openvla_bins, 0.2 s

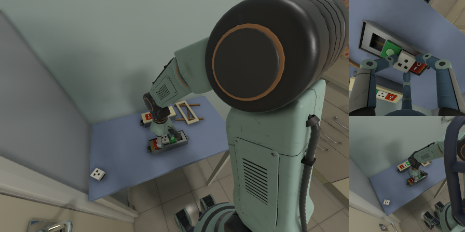R -54 108 647, 1 65 76, -94 27 -22, 45, tips 0 -30 146, 26 15 146, -26 15 146. Base. Camera 630, 0 -66 -76

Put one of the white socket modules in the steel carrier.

128 130 130 128 128 128 56 128 123 129 134 132 130 122 132 130 128 128 128
